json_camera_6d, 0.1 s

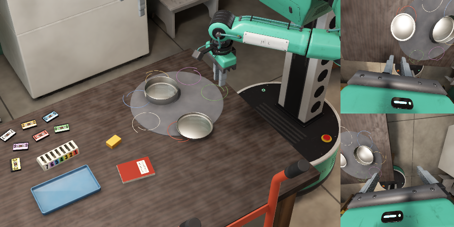R -135 -382 1994, 2 71 71, -60 -56 57, 110. L 156 -109 1796, 3 70 71, -44 -63 64, 22. Camera 1393, -2 -71 -71
{"right": {"position": [-0.135, -0.382, 1.994], "rotation": [-0.798, 0.438, -0.413, -0.602, -0.557, 0.573], "gripper": 0.110}, "left": {"position": [0.156, -0.109, 1.796], "rotation": [-0.898, 0.328, -0.292, -0.438, -0.630, 0.641], "gripper": 0.022}}

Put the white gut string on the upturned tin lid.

{"right": {"position": [-0.135, -0.382, 1.994], "rotation": [-0.798, 0.437, -0.414, -0.602, -0.556, 0.573], "gripper": 0.110}, "left": {"position": [0.125, -0.090, 1.834], "rotation": [-0.945, 0.244, -0.217, -0.326, -0.667, 0.671], "gripper": 0.022}}
